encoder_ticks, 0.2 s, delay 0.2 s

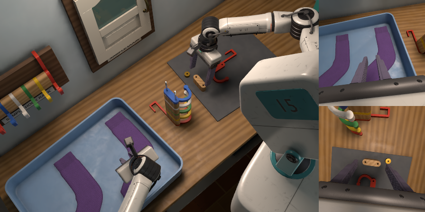R joints 82 56 -91 87 -89 75 -38, 515 -310 95, 5 13 -99, 93 -36 0, 92. L joints 94 48 -107 121 -129 61 71, 518 148 147, 55 -15 -82, -26 -97 0, 27. Torso joints 398. Base. Camera 98 384 1331, 33 -34 -88, -81 -59 -8
2978,2680,1012,3041,1033,2906,1615,92,3116,2594,827,3424,578,2741,2855,27,398,0,0,2048

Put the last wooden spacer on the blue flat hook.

2925,2662,998,3015,1004,2850,1610,92,3116,2594,827,3424,578,2741,2855,27,398,0,0,2048
